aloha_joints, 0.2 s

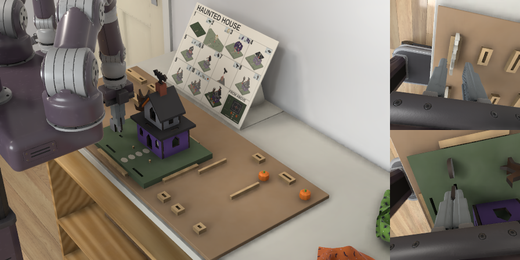R joints -50 61 16 83 0 21 139, 337 141 87, 0 -1 -100, 100 1 0, 5. L joints 50 65 -5 117 2 3 -142, 284 458 94, 0 0 -100, 100 1 0, 28. Torso joints 849. Base. Camera -433 -1339 1107, 49 69 -54, 81 -59 -2
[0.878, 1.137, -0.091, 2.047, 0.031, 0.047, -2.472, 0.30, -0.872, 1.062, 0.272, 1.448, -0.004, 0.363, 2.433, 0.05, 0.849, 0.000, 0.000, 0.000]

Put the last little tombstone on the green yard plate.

[0.879, 1.137, -0.091, 2.046, 0.033, 0.048, -2.475, 0.30, -0.874, 1.089, 0.275, 1.427, -0.002, 0.345, 2.434, 0.00, 0.849, 0.000, 0.000, 0.000]
